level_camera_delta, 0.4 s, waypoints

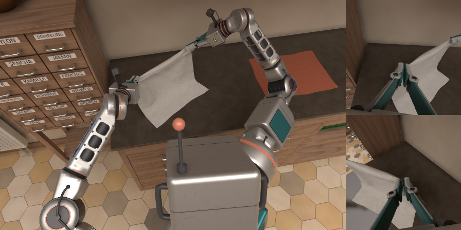R 59 699 849, -74 64 21, 28 0 96, 7. L -182 701 649, 9 47 88, 99 0 -11, 2. Camera 942, -3 83 55, 100 3 0

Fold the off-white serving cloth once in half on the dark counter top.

R500500500500500500501 L500500500500499500501
